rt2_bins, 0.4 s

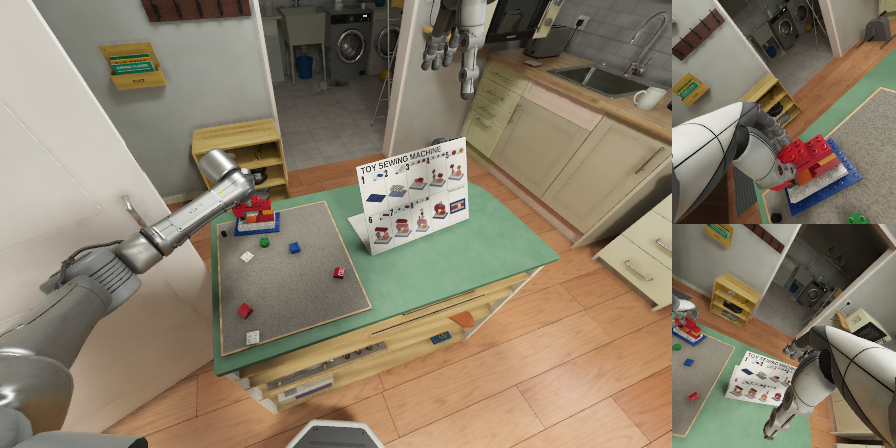R 585 -144 590, 0 0 -100, 99 16 0, 104, tips 9 -10 133, 25 112 135, 6 113 135, -11 113 131. L 779 321 137, 0 -1 -100, -98 -18 0, 25, tips 15 -30 134, 25 -71 135, 7 -71 135, -11 -47 60. Base. Camera 136 4 737, 67 3 -74, 4 -100 0

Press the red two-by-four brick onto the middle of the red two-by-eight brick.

0 128 128 128 128 128 128 0 128 128 128 128 128 128 128 128 128 128 128 128 127 127 118 128 128 128 229 128 128 128 129 128 128 128 128 128 128 128 128 128 128 128
